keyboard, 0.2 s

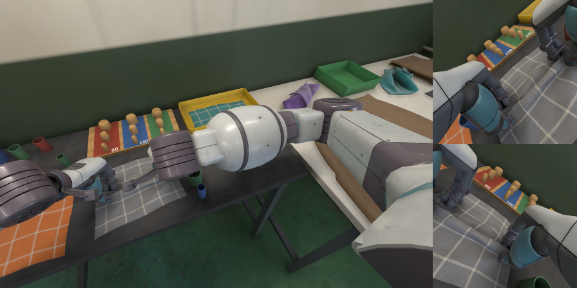R -154 508 317, -1 100 1, -46 -1 89, 0, tips 22 49 154, 30 70 155, 6 67 155. L -318 509 264, 1 100 0, 12 0 -99, 19, tips 21 -33 153, 29 -73 155, 6 -72 155. Head -32 49. Camera 530, 0 75 66, 100 0 0

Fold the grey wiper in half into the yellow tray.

R> f1 s2 thumb 0 4 -2 index 0 -5 -1 middle 0 1 -1 L> x6 index 0 3 -1 middle 0 3 -1
